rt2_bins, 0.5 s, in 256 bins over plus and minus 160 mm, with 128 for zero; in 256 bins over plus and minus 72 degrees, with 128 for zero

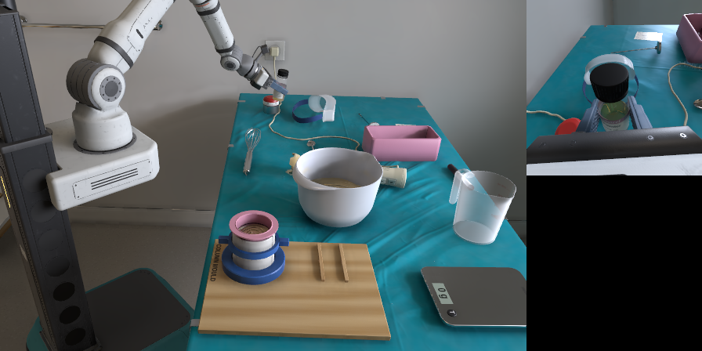R 753 48 128, 75 -36 -56, -44 -90 -2, 42. Base. Camera -373 -1160 701, 57 66 -49, 76 -65 2

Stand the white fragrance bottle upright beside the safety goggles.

0 115 114 84 122 117 132 166 128 128 128
